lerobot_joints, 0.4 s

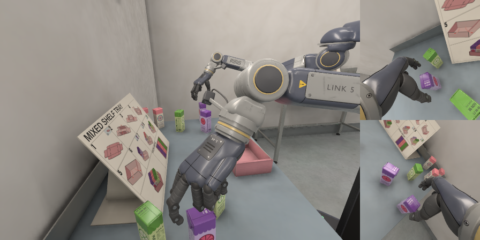R joints 48 77 -51 48 75 -77 -36, 643 -407 1039, 1 1 -100, 90 45 1, 82, tips 15 -1 125, 24 95 125, 6 96 125, -10 40 66, -21 39 60. L joints 23 83 -58 32 39 -69 34, 748 340 1028, -1 0 -100, -88 -47 1, 91, tips 15 6 124, 24 -100 125, 6 -100 125, -10 -40 66, -21 -39 59. Torso joints 602. Base. Camera 774 584 1293, 1 -93 -37, -100 2 -7
{"right_j1.pos": 48.2, "right_j2.pos": 77.2, "right_j3.pos": -51.4, "right_j4.pos": 48.4, "right_j5.pos": 75.3, "right_j6.pos": -77.1, "right_j7.pos": -35.8, "right_grip.pos": 85, "right_thumb_x.pos": 15.0, "right_thumb_y.pos": -1.3, "right_thumb_z.pos": 124.6, "right_index_x.pos": 23.8, "right_index_y.pos": 95.3, "right_index_z.pos": 125.4, "right_middle_x.pos": 6.2, "right_middle_y.pos": 95.7, "right_middle_z.pos": 125.4, "right_ring_x.pos": -9.5, "right_ring_y.pos": 40.0, "right_ring_z.pos": 66.1, "right_little_x.pos": -21.1, "right_little_y.pos": 39.0, "right_little_z.pos": 60.0, "left_j1.pos": 23.0, "left_j2.pos": 83.1, "left_j3.pos": -58.4, "left_j4.pos": 32.1, "left_j5.pos": 39.4, "left_j6.pos": -69.0, "left_j7.pos": 34.2, "left_grip.pos": 95, "left_thumb_x.pos": 14.7, "left_thumb_y.pos": 6.1, "left_thumb_z.pos": 124.0, "left_index_x.pos": 23.6, "left_index_y.pos": -100.1, "left_index_z.pos": 125.1, "left_middle_x.pos": 6.0, "left_middle_y.pos": -100.0, "left_middle_z.pos": 125.1, "left_ring_x.pos": -10.0, "left_ring_y.pos": -40.3, "left_ring_z.pos": 66.0, "left_little_x.pos": -21.2, "left_little_y.pos": -39.0, "left_little_z.pos": 59.3, "t1.pos": 602.4, "forward.pos": 0.0, "left.pos": 0.0, "turn_left.pos": 0.0}

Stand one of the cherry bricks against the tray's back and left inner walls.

{"right_j1.pos": 47.8, "right_j2.pos": 77.8, "right_j3.pos": -51.2, "right_j4.pos": 46.6, "right_j5.pos": 75.0, "right_j6.pos": -76.9, "right_j7.pos": -36.4, "right_grip.pos": 86, "right_thumb_x.pos": 15.2, "right_thumb_y.pos": -2.2, "right_thumb_z.pos": 124.3, "right_index_x.pos": 23.9, "right_index_y.pos": 95.4, "right_index_z.pos": 125.4, "right_middle_x.pos": 6.2, "right_middle_y.pos": 95.7, "right_middle_z.pos": 125.4, "right_ring_x.pos": -9.5, "right_ring_y.pos": 39.9, "right_ring_z.pos": 66.0, "right_little_x.pos": -21.4, "right_little_y.pos": 39.0, "right_little_z.pos": 60.2, "left_j1.pos": 22.7, "left_j2.pos": 83.2, "left_j3.pos": -58.3, "left_j4.pos": 31.2, "left_j5.pos": 39.2, "left_j6.pos": -68.4, "left_j7.pos": 34.1, "left_grip.pos": 95, "left_thumb_x.pos": 14.6, "left_thumb_y.pos": 6.0, "left_thumb_z.pos": 124.0, "left_index_x.pos": 23.6, "left_index_y.pos": -100.1, "left_index_z.pos": 125.1, "left_middle_x.pos": 6.0, "left_middle_y.pos": -99.9, "left_middle_z.pos": 125.1, "left_ring_x.pos": -10.1, "left_ring_y.pos": -40.4, "left_ring_z.pos": 65.2, "left_little_x.pos": -20.9, "left_little_y.pos": -39.0, "left_little_z.pos": 59.3, "t1.pos": 602.4, "forward.pos": 0.0, "left.pos": 0.0, "turn_left.pos": 0.0}
